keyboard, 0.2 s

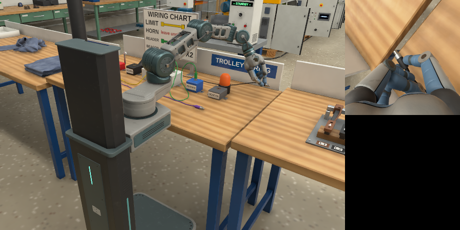R 479 527 1390, 45 84 -31, -59 54 61, 0, tips 0 22 127, 15 0 156, 0 -18 95, -14 0 156. Base. Camera 1468, 0 46 89, 100 0 0

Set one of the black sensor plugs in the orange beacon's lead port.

> d33 r32 s33 i3 e2 l4
